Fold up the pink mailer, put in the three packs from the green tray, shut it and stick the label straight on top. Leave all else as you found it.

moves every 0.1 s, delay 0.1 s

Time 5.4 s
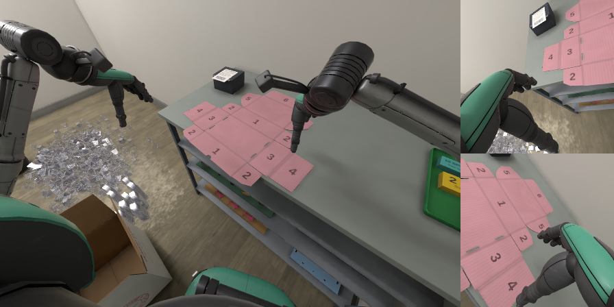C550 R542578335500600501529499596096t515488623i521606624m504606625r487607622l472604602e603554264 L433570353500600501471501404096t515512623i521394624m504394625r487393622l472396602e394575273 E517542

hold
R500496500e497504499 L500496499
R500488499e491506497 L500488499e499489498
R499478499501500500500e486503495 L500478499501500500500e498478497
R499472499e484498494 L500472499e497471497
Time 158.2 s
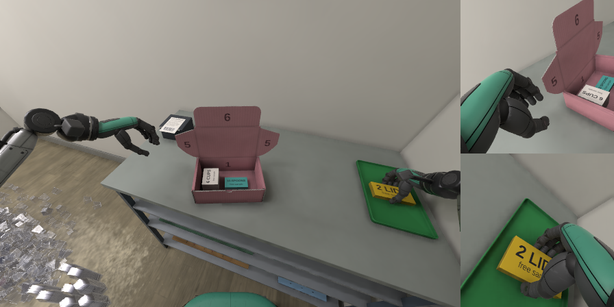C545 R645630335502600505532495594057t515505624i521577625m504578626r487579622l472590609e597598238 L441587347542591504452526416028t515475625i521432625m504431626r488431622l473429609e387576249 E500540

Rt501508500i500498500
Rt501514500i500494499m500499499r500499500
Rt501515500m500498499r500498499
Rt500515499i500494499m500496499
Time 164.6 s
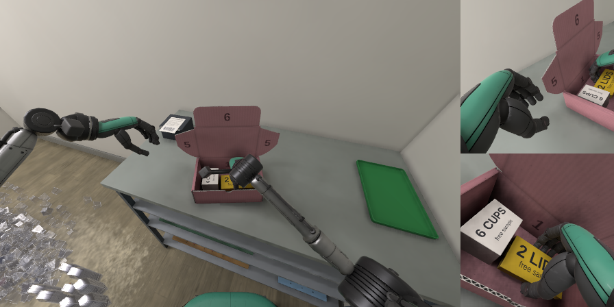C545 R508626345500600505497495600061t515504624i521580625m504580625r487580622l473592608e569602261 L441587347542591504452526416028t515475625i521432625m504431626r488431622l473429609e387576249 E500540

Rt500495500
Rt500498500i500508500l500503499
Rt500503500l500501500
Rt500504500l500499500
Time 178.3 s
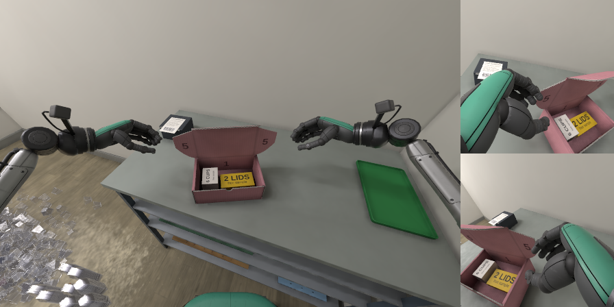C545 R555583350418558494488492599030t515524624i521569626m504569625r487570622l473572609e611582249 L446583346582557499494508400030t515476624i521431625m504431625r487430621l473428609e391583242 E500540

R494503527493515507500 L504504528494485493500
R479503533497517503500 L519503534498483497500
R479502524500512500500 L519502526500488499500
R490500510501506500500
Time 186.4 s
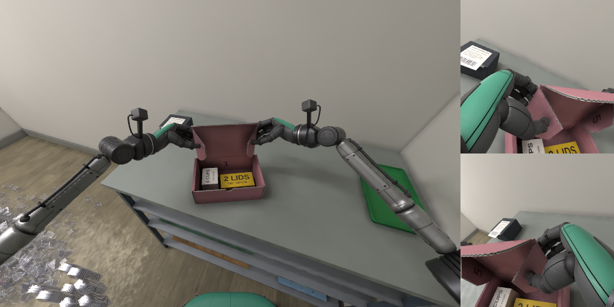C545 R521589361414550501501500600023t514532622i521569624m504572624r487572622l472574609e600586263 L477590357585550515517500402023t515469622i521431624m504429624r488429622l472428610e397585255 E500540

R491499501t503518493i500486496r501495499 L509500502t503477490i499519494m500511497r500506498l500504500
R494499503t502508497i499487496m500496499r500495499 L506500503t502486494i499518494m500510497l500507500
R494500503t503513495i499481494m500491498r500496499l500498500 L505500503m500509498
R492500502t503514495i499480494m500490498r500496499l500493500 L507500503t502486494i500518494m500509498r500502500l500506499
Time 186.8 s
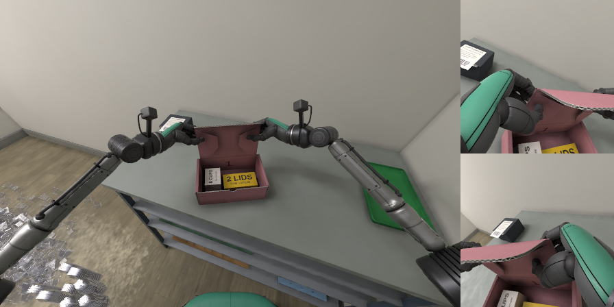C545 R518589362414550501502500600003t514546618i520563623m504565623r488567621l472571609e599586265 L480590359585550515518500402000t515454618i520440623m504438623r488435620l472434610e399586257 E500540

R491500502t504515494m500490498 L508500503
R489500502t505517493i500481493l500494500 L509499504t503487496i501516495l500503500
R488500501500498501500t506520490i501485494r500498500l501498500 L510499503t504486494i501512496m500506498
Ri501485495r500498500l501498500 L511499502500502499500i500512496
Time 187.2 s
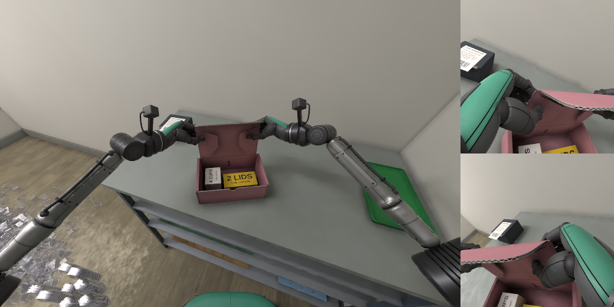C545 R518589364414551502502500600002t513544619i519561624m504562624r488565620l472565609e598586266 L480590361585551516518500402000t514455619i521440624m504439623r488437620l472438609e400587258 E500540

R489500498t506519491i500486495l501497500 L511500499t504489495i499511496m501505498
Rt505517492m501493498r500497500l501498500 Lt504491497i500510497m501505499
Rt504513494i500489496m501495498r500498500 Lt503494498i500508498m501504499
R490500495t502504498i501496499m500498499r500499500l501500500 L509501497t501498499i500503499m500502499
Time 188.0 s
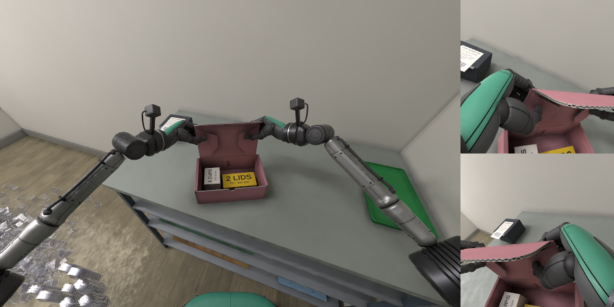C545 R516589363413550501501500600006t512542619i521563624m504564624r488566621l472566610e598587266 L481589360585550515517500401004t512456619i520437625m503437624r488435620l472438610e400587258 E500540

R503500498t501491502i500506500m500506500r500506500l500507500 L497501497t501508502i500494500m500494500r500494500l500496500
R508500497t502480504i500512500m500511500r500508500l500509500 L493500495t502519504i500488500m501489500r500491501l500489500
R511500496t503476505i500512501m500509501r500506500 L490500494t503525504i501487500m501488500l501488500
R509500497t504477504i500506501m500504501 L492500495t503524503i501492500m501493500r500496501l501490500
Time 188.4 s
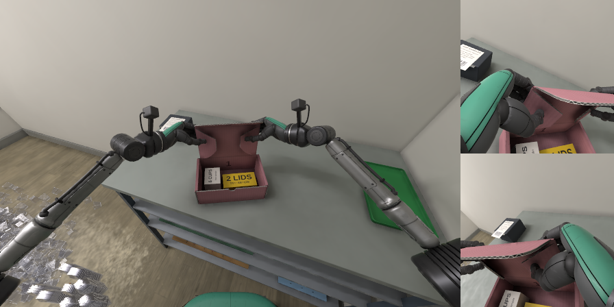C545 R518589362413550500500500600028t513530622i521572625m504573624r488573621l472575610e599586264 L479590358585550514517500401026t514469622i520428625m504428624r488428621l472430610e398586256 E500540

Rt504483502i500499501 Lt503519502i501499501m500499501
Rt503489500i500497500 Lt502512501i500503501m500502501
R500500500t502495500 Lt501500500i500500501m500499500
Rt499509499i500498499m500499499r500496500l500496500 Lt500480498i500504499m500501499
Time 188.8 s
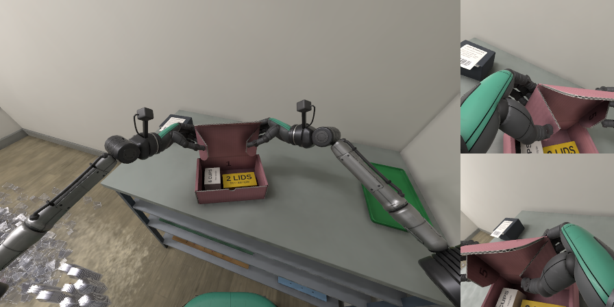C545 R520589362413550500500500600050t517510625i521575626m504575625r487574621l472577610e600586264 L478590358585550514517500401051t516490624i521424626m504424625r488425621l473423610e397585256 E500540

Rt499515499i500497499m500498499r500495500l500495500 L500499500t501467495i500510498m500504499r500497500l500498500
R507499500t499516499r500498500 L493499499t500481498i500505499m500502500
R519500501t500512499i500498500 L481499498t500495500i500501500r500504500l500505500
R529500502t500505499i500500501m501500500r500501500l500501500 L472499497t499506501i500498500r500504500l500503500
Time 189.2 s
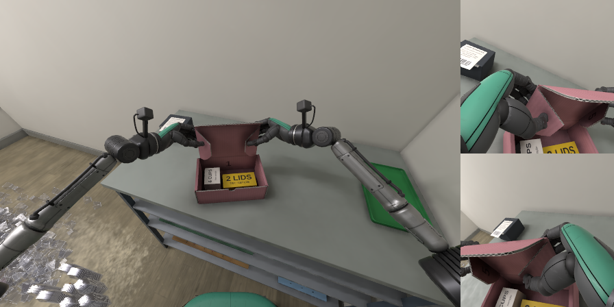C545 R521589362413550500500500600036t516521624i521571624m504573624r487572621l472572610e601585263 L476590357585550514517500401023t517466622i521430625m504427625r488423621l473421610e395584254 E500540

R531500502t499496501i500505501m500504501r500505500l500506500 L469500496t500508501i500498500m500499500r500501500l500501500
R531499502t499489501i500509501m500508501r500509500l501509500 L469500496t500510501i500495500m500496500r500495500l500494500e481481487
R530500501t499488501i500509500m500508501r500509500l501509500 L469500496t500514501i500491500m500491500r500491500l500489500
R523500501r500506500l500507499 L477499497t499513501m500493500l500492500
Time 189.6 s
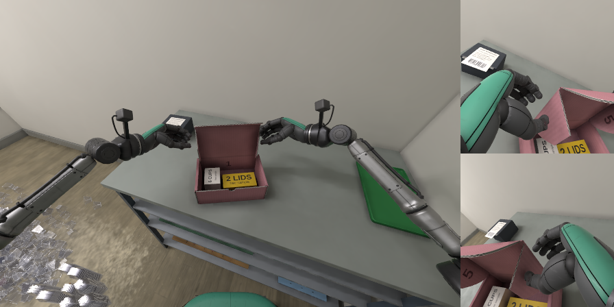C545 R532589363413550500500500600041t515520624i521576626m504576625r487576621l472577610e605584260 L466590356585550514517500401033t516474623i521427625m504425625r488425621l473423610e390579251 E500540

R511500500 L489500498i500494500l500497499
L497500500
Rl500501500 Lt500502500
hold
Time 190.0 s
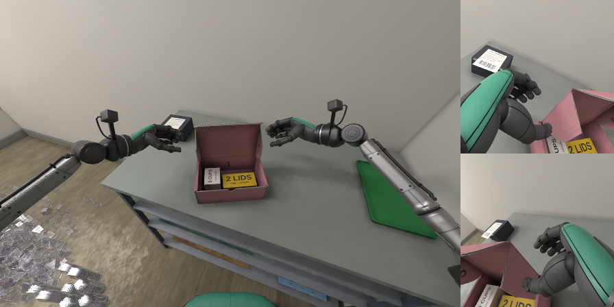C545 R538589363413550500500500600054t515512624i521581625m504581626r487582621l472584609e606583259 L460590355585550514516500401054t515487624i521419625m504418625r488418621l473416609e386575248 E500540

R501497500501500499500 L499499499501501501500t500495500i500504500m500503500r500503500l500504500
R504488502502498493500 L492498497504505505500t500489500i500509500m500508500r500509500l500509500
R508479503504496488500 L485496495507509510500t500489500i500512500m500511500r500512500l500511500
R509473504504494485500 L481495495508512513500t500497500i500502500m500501500r500505500l500504500
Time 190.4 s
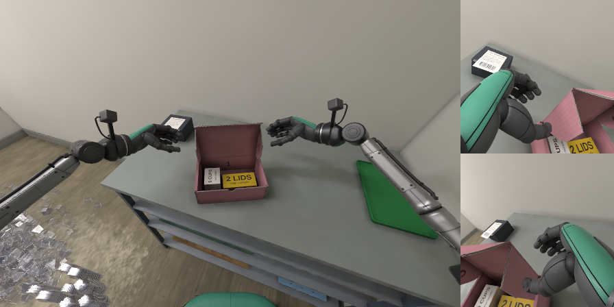C545 R539588363415553500500499600054t515512624i521581625m504581626r487582621l472585609e607582260 L459590355584552513514502401047t515483624i521422625m504421625r488421621l473420609e386574248 E500540

R509473503504494484500 L481494494508513513500t501484497i499507499m500503500r500504500l500503500
R509472504505494484500 L481493494508513512500t500498500i500503500m500503500r500502500l500502500
R507473503505495485500 L482494493509513512500t500492498i500506499m500504499
R501475503504496485500 L485496491510512513500t502482494i500512497m500508498
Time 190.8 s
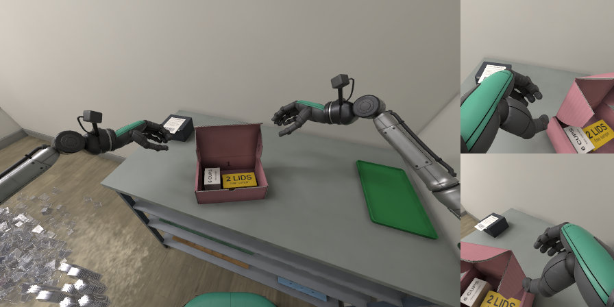C545 R543577364430572498490493599054t515512624i521581625m504581626r487582621l472585609e609572267 L450588352575566506493516401027t516471623i521431625m504428625r488430621l472427609e383570247 E500540

R494476501504497486500 L488498488510510514500t500503501i500498501m500499501
R484479499503498486500 L492499485511507514500t500495499i500502500m500502500
R477481497503500487500 L495500482512506514500t498514504i500493502m500499501
R473482497503501487500 L496502481513506514500
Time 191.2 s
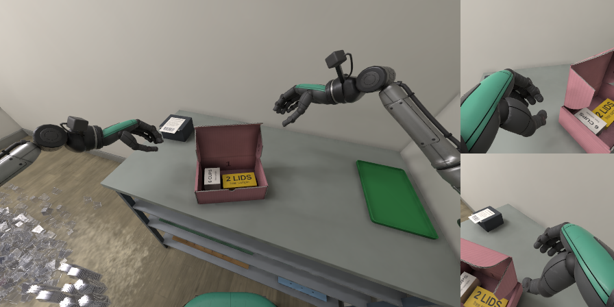C545 R540568364446584499485491598054t515512624i521581625m504581626r487582621l472585609e607567275 L445587347561579508477527407019t516467622i521434624m504431625r488430621l472428609e379564242 E500540

R473483497503501487500 L497502481513506514500m500500501
R473483498503501487500 L497502481513505514500
R473483497503501487500 L498502481513505514500
R471485497503502486500 L498502482512505513500
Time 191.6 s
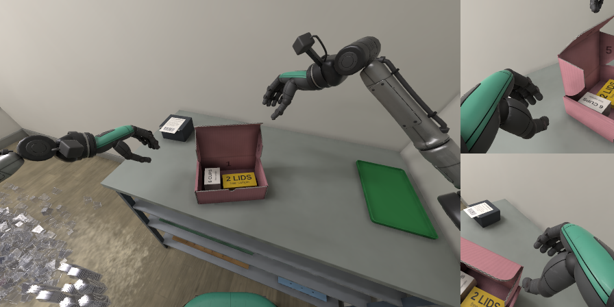C545 R531563364460591503485490598054t515512624i521581625m504581626r487582621l472585609e603563281 L443588341548586518465537414029t514475624i521431625m504431625r488430621l472428609e377559236 E500540

R467489497502502486500 L498502484510504511500
R457497497501502485500e466482528
R447505497500502483500e456482529 L499500497502501502500
R442510498500502482500e448482528
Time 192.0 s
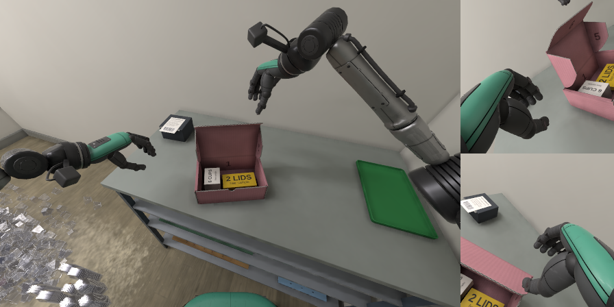C545 R516559363481598506486491599054t515512624i521581625m504581626r487582621l472585609e587555295 L442589336536589528455543422029t514475624i521431625m504431625r488430621l472428609e378562228 E500540

R446510498500502484500e448484522
R467506498500501490500 L500501499499500500500
R488501498
L502499499
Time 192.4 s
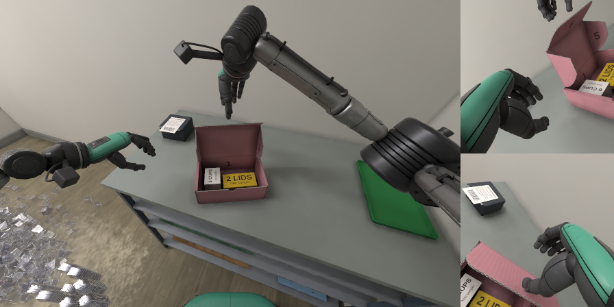C545 R499562362500600505487495599054t515512624i521581625m504581626r487582621l472585609e574550301 L442589335536589527455542422029t514475624i521431625m504431625r488430621l472428609e378562228 E500540

hold
hold
hold
R499500500 L499500500
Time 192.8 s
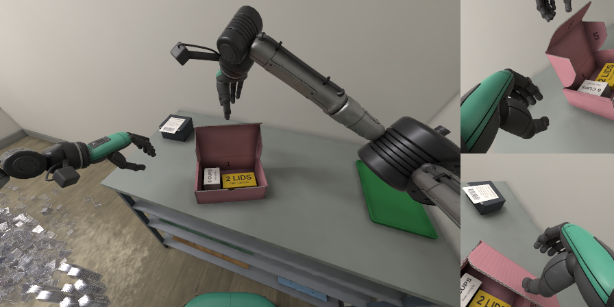C545 R499562362499600505487495599054t515512624i521581625m504581626r487582621l472585609e573551301 L442589335536589527454542422029t514475624i521431625m504431625r488430621l472428609e377561228 E500540

R499500500 L499500500
hold
hold
R500502500
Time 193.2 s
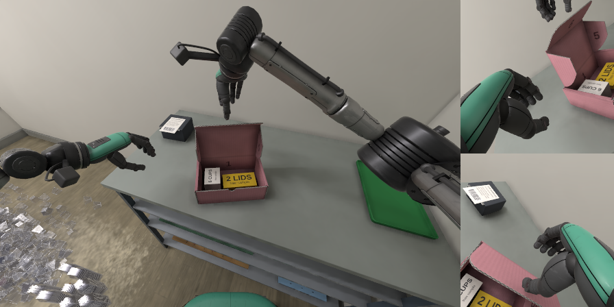C545 R499563362499600505486495599054t515512624i521581625m504581626r487582621l472585609e573551301 L442589336536589527454542422029t514475624i521431625m504431625r488430621l472428609e378562228 E500540

R499512498499500500500
R499524496497500499500 L500499499
R500530491496500499500
R501529487496500500500
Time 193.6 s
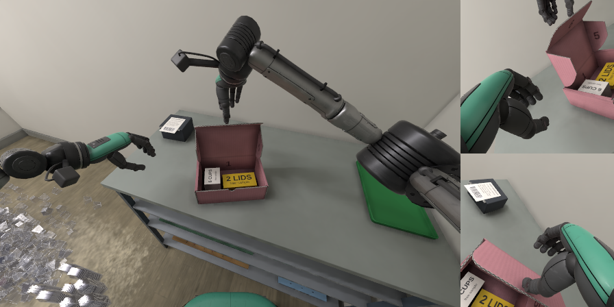C545 R499569361500600503486497599054t515512624i521581625m504581626r487582621l472585609e574554300 L442589335536589527454542422029t514475624i521431625m504431625r488430621l472428609e378562228 E500540

R501530486 L500500500
R501531487
R502529485
R502526480
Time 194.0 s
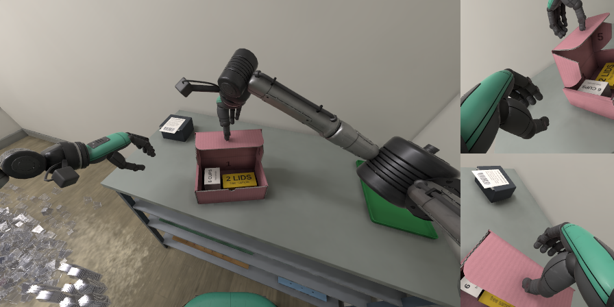C545 R499579356500600500486500599055t515512624i521581625m504581626r487582621l472585609e576559298 L442589335536589527454542422029t514475624i521431625m504431625r488430621l472428609e378562228 E500540

R502525477503500500500e515513490
R503526476506500500500
R503525478512500501500
R503525480517500502500
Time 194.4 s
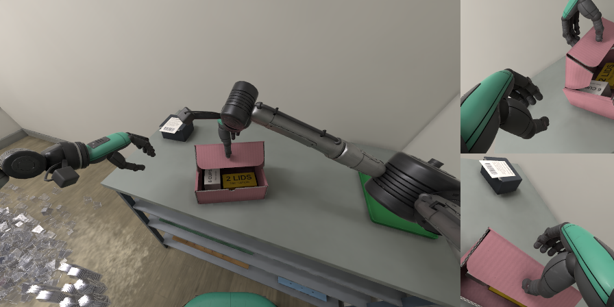C545 R500590347499600506487494599056t515510624i521581625m504581626r487582621l472585609e583566293 L442589335536589527454542422029t514475624i521431625m504431625r488430621l472428609e378562228 E500540

R502524483520500503500
R501522485520500504500t501503500
R501521488520500503500
R501522489520500503500t501503500
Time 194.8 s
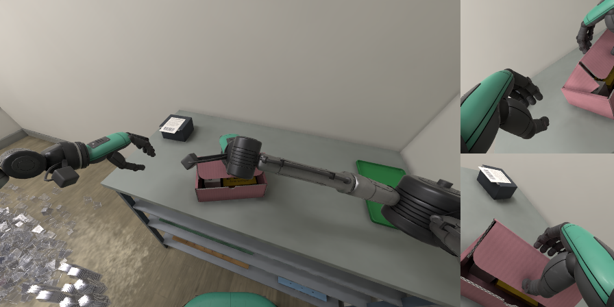C545 R500597342496596528487472595056t515510624i521581625m504581626r487582621l472585609e588572287 L442589335536589527454542422029t514475624i521431625m504431625r488430621l472428609e378562228 E500540

R501523490521499503500
R501522491519499503500e508514484
R501515495513500502500e504508491
R500509498m500498499
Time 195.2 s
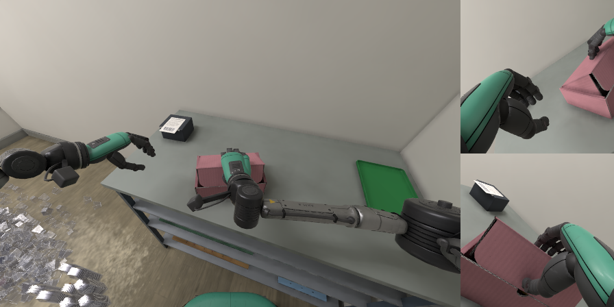C545 R501605338492583555489444582058t515512624i521585625m504585626r487583621l472585609e593579279 L442589335536589527454542422029t514475624i521431625m504431625r488430621l472428609e378562228 E500540

Rt500504500l500496500
Rt500507500i500493500m500494499
Rt501506500
L503501505500503501500t501494500i500504500m500505500r500505500l500505500
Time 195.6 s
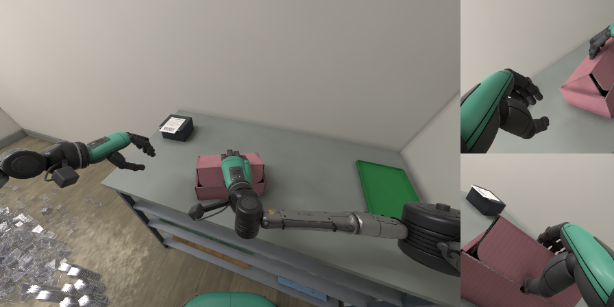C545 R500605338492582557489442581058t515513624i521587625m504586625r487584621l472582609e592579279 L442589335536589527454542422029t514475624i521431625m504431625r488430621l472428609e378562228 E500540

L505502514501506502500
L506503522501508503500t500494500i500504500m500505500r500505500l500505500
L505503525501509504500t500495500i500504500m500506500r500505500l500505500e501498532
L506504529501511505500t500496500i500504500m500505500r500505500l500505500e514529535
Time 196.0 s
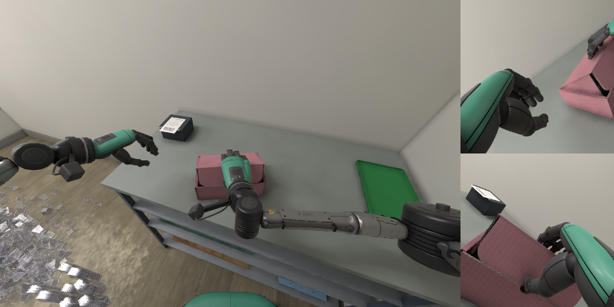C545 R500605338492582557489442581058t515514624i521587625m504586626r487584621l472581609e592579279 L444590341535590525447541426019t515469625i521435625m504436625r488435621l472433609e376557238 E500540

L511505535501515505500t500496500i500505500m500506500r500505500l500505500e527549545
L515505541501517506500t500495500i500505500m500506500r500505500l500505500e534544555
L516505544501519507500t500495500i500505500m500506500r500505500l500505500
L516505545502519508500t500495500i500505500m500506500r500505500l500505500
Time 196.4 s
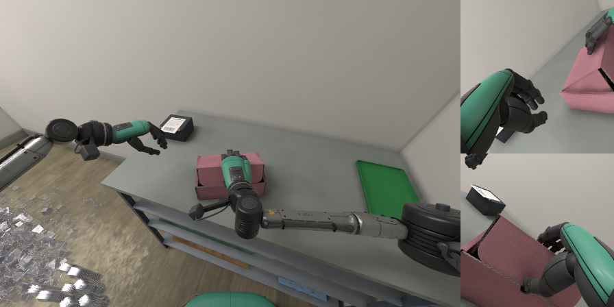C545 R501605338492582557489442581057t515514624i521587625m504586626r487584621l472581609e593579279 L447592353533592520432538437009t515465625i521440625m504442626r488441622l472439609e385571253 E500540

L517506544503518507500t500495500i500505500m500505500r500505500l500505500
L523510535505516506500t500495500i500505500r500505500l500505500
L535518520508512504500i500505500
L545525507511509502500t500495498i500502499m500502499
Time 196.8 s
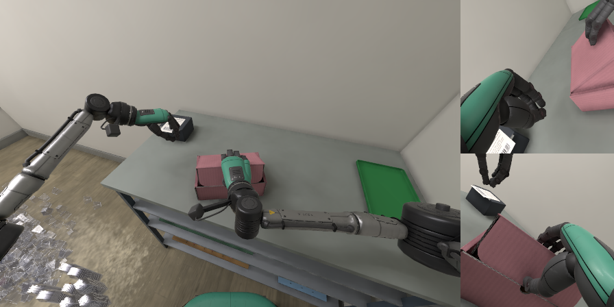C545 R500605338492582557489442581057t515514624i521587625m504586626r487584621l472581609e592579279 L456596370528595515414532460000t515459625i521446626m504449626r488448622l472446609e403575277 E500540

L549529502512507500500t501483493i499508496m500505497
L548528501512507500500t502478490i499511495m501506497
R500505501 L544528500511507500500t501487495i499507497m500503498
R500504501 L534526498509505500500t501497499i500503499m500501499
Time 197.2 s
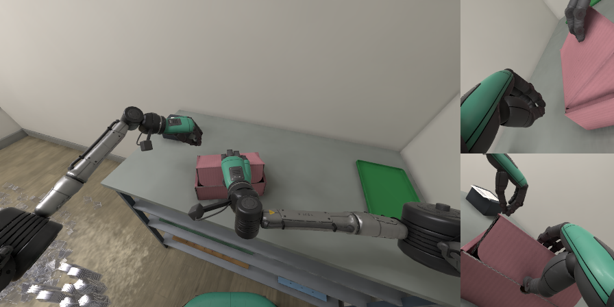C545 R500605338492582557489442581057t515514624i521587625m504586626r487584621l472581609e592579279 L475607371530592527410536475000t515454623i521446625m504450625r488449622l472447609e412582278 E500540

R500502502 L518524493t500499500i500502500m500501500
R500501503 L506518492t500499499m500501500
R500501505 L500510494
R500502506r500498500
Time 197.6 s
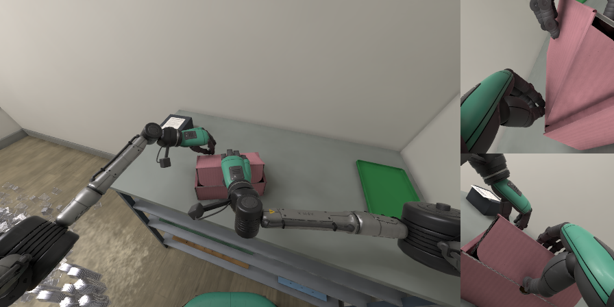C545 R500605338492582557489443581057t515513624i521586625m504585626r487584621l472581609e592579279 L482615369531590531410538480000t515456624i521446626m504450625r488449622l472447609e414586275 E500540

R500501507t501506500i500496500m500498500 Li500502499
R500501506t501507500i500498500 Lt502485494i499509496m501504498
R500501505r500499500 Lt504472486i499516492m501508496
R499501504499500500500t501505500i500499500 Lt506463479i498521489m501510494
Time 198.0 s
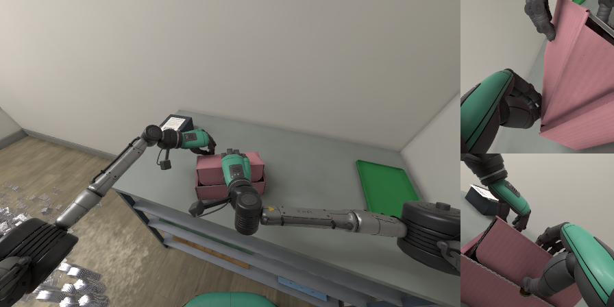C545 R500605340492582557489443581054t515513624i521582625m504582625r487582621l472581609e592579280 L482616369531590531410538480000t514455623i521447625m504450625r488449622l472447609e414586275 E500540

R500502504496500500500t501503500 Lt506466480
R500503503493500499500t501501500i500500501m500501500 Li496519490
R500503503492500499500 Lt506475483
R500503503492500499500t500501500 Lt506479486
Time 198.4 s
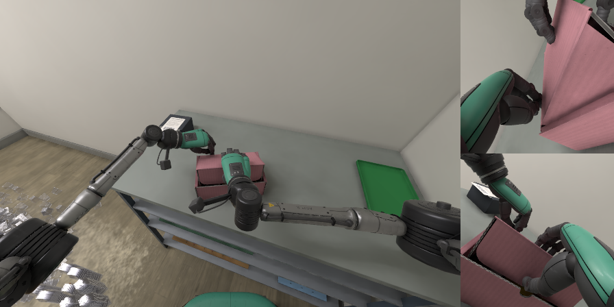C545 R500606340492584553489446584055t515513625i521583625m504583625r487581621l472581609e592578280 L482616369531590531410538480000t513442618i522450624m502452624r488449622l472447609e414586275 E500540

R500503504492500499500t500505499i500498499m500499500 L499500500
R500503504493500499500t500509499i500496499m500498500
hold
Rr500499500 Lt506485491i498514494m502506497
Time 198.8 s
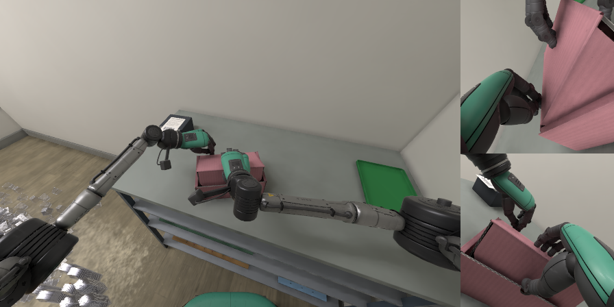C545 R500607340493590544488456589057t515511624i521583625m504584625r487581621l472581609e591577281 L482616369531590531410538480000t513441618i521450624m502452624r488449621l472447609e414586275 E500540

Ri500498500 Lt504492495i499510497m502504498
Lt502500499i499505499m502502499
Lt500509502i499500501m501499500
Lt499512503i500499501m501498501
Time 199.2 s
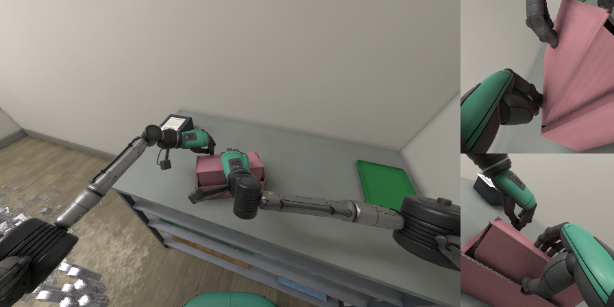C545 R500607340493590544488456589056t515512624i521583625m504583625r487581621l472581609e591577281 L482616369531590531410538480000t514442618i523449625m503452624r488449622l472447609e414586275 E500540

R500502500497500499500t500504500i500499500m500499500 L496492502499498499500t499513503i500498501m500497501r500499500l500499500
R499502496492499498500t500499500i500499500m500499500 L488477507497495499500t498518504i501494502m499491502r499494500l500494501e490489504
R499502494489498497500i500501500m500501500r500501500l500501500 L477466508495491498500t498525504i502489503m499484503r500489500l500491500
R499502495488498498500t500498500i500501500m500501500r500502500l500502500 L468466502491487496500t497526504i502486503m499485503r500491500l500489500
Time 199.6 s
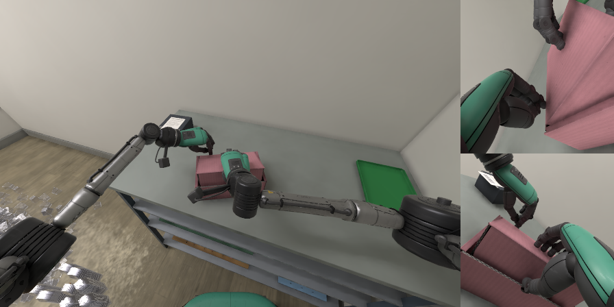C545 R500607339494592538487461591058t515511624i521584625m504585625r487581621l472581609e591576282 L479610370530590530411538475000t514446617i523449626m504452623r487446621l472444610e410583276 E500540

R499503496489499498500t500497500i500502500m500502500r500503500l500503500e497494506 L463472494489485495500t497525504i502486502m500488502r500491500
R499502497490500498500t500497500i500502500m500502500r500504500l500504500 L460473491488485495500t499510501i500491501m500494500l501494500
R499502497492500498500t500497500i500503500m500503500r500504500l500504500 L464477496492485494500t501503502i500495500
R500503498494500499500i500503500 L471484504500485493500t501506502i499492499m500492500r500494500l500494500
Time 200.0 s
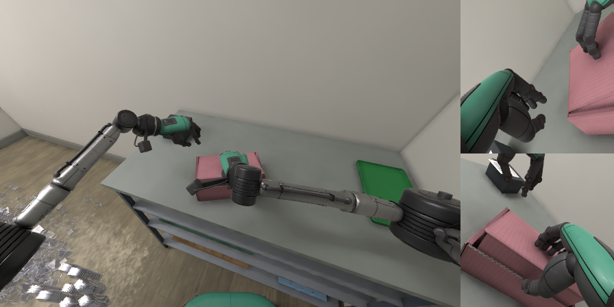C545 R500608337496597524485475596064t515509624i521587625m503588625r487584621l472585609e590575284 L464599368531592523421538452019t512471621i524437629m503437625r487436621l472434609e401579270 E500540

R501503498496500500500t500498500 L477491510507486492500t502505502i499496498l500495500
R501503499497500500500m501499500 L479493512511486492500i498494498
R501504499497500499500 L479493513512485492500t501501501
R500504499497500499500i500499500 L479493513512485493500i499497499
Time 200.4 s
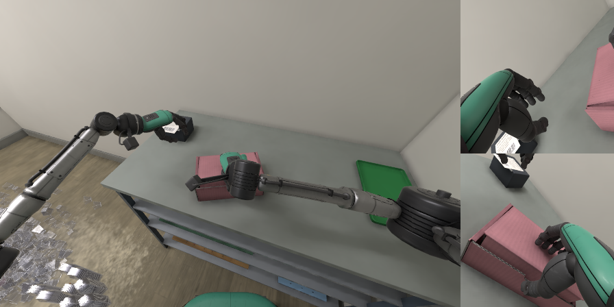C545 R500609336497598519485480597068t515507624i521589625m504591625r487586621l472587609e589575284 L455594373535586538437552442030t514477623i523432627m503431625r487430621l473429609e397581263 E500540

R500504498m500497500 L480494513512485492500
R500504498497500500500 L480495513511486492500t501499501i499500499m501500500
R500504498 L480499515511486492500
R500503499498500500500i500499500m500496501 L478504517512485492500
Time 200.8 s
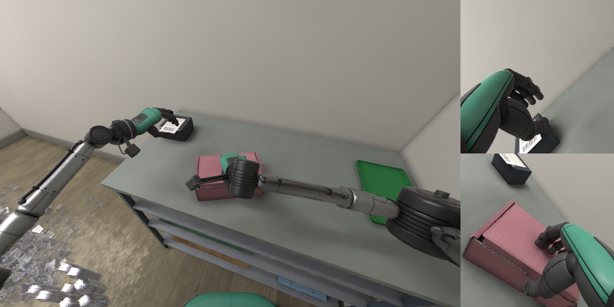C545 R500611336497599516485484597068t515507624i521589625m504591625r487586621l472587609e589575284 L447591379534574558455567441031t514476624i522430626m504430625r487430621l473429609e398586257 E500540

R500504499m500495501 L478510518512485492500
R500505499499500500500 L477510519512485493500
R500505499 L477510519511485493500
R501504499499500500500m500496500 L477510519511485492500
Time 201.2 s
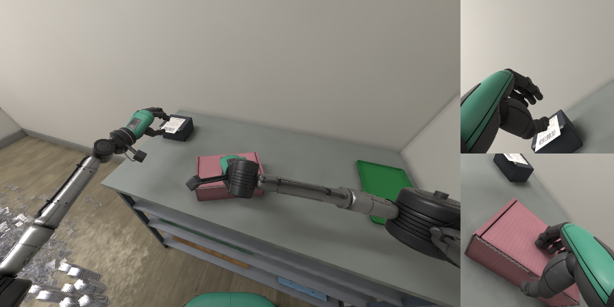C545 R500612335497599515485485598067t515507624i521588625m504589626r487586621l472587609e589576284 L437594387528560575475580446030t515476624i521430626m504430625r487430621l473429609e409595256 E500540

R501503499 L483510515509488494500
L492506508
Rm500497499 L498501502502498500500
hold
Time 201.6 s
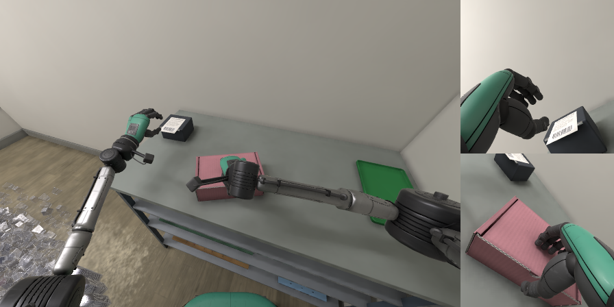C545 R500613335497599515484485598066t515507624i521588625m504589625r487586621l472587609e589576284 L431597392521550584488586451030t515476624i521430626m504430625r487430621l473429609e421601257 E500540

hold
hold
L501499500
R500491500
R500472500
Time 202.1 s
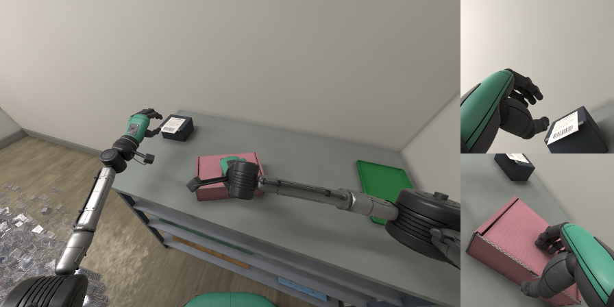C545 R500613335497599515484485598066t515507624i521588625m504588624r487586621l472587609e589576284 L431597392521550584488587452030t515476624i521430626m504430625r487430621l473429609e422601257 E500540

R507459504500498500500t500506500i500493501m500495501r500494500l500494500e507482508
R521463509500493500500t500512500i500487501m500491501r500489500l500488500
R535473514501488500500t500512500i500487500m500488500r500488500l500488500
R542480516501485501500t500511500i500488500m500488500r500488500l500488500
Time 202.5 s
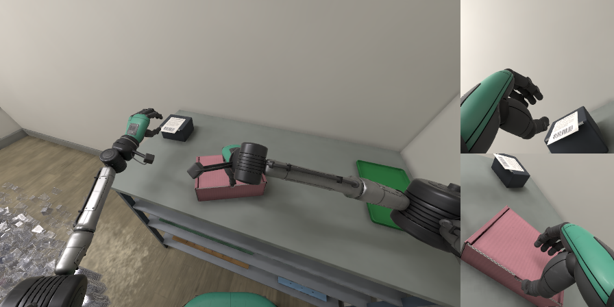C545 R504601336497599514481485597056t515511624i521582626m504582625r487581622l472581609e593570285 L431596392521550584488587452030t515476624i521430626m504430625r487430621l473429609e422601257 E500540

R545482517502483502500t500510500i500488500m500488500r500488500l500495500
R546483518502483502500t500509500i500495500m500490500r500495500l500495500
R546483518501483501500t500508500i500494500m500495500r500495500l500496500
R545483518501484501500t500503500m500497500
